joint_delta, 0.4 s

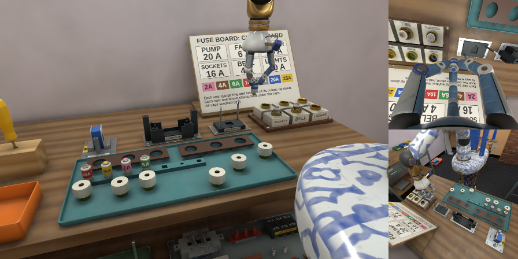R joints -17 49 -29 72 24 66 -81, 626 7 156, -2 1 -100, 38 92 1, 17, tips 0 -16 146, 15 9 146, -13 8 146. Torso joints 580. Base. Camera -110 384 371, 88 -21 -43, -24 -97 -4

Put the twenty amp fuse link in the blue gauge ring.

R594588519374507526462485t500509496i488493494m512494494 B500500500
